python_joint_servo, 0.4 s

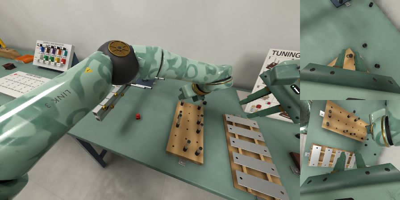R joints 127 55 -87 125 -111 97 -79, 484 -173 213, 32 23 -92, 79 48 40, 28. L joints 118 -10 -114 62 -130 100 -101, 645 -15 80, 45 34 -83, 60 -80 0, 28. Torso joints 193. Base. Head 17 43. Camera 213 24 430, 70 22 -68, 29 -96 0
right.servo_j([2.220, 0.960, -1.523, 2.177, -1.937, 1.687, -1.378])
right.gripper.move(0.028)
left.servo_j([2.057, -0.180, -1.995, 1.078, -2.269, 1.748, -1.762])
left.gripper.move(0.028)
torso.move(0.193)
base.move(0.000, 0.000, 0.000)
head.move(0.299, 0.750)

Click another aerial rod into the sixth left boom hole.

left.servo_j([2.063, -0.179, -1.994, 1.080, -2.266, 1.751, -1.765])
left.gripper.move(0.000)
